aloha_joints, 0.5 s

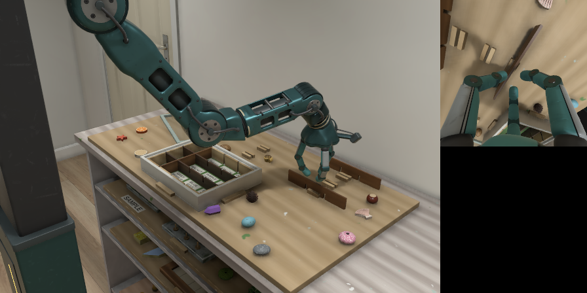R joints 18 30 73 13 -65 159, 591 -139 90, -1 0 -100, -100 -2 1, 28, tips 0 -22 153, 20 11 153, -19 11 152. Torso joints 783. Base. Camera -258 -804 694, 55 71 -45, 79 -62 -1
[0.307, 0.522, 1.266, 0.230, -1.135, 2.783, 0.19, 0.000, -0.022, 0.153, 0.020, 0.011, 0.153, -0.019, 0.011, 0.152, 0.783, 0.000, 0.000, 0.000]

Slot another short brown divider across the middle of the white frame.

[0.310, 0.521, 1.235, 0.234, -1.101, 2.777, 0.19, 0.000, -0.022, 0.153, 0.020, 0.011, 0.153, -0.020, 0.011, 0.152, 0.783, 0.000, 0.000, 0.000]
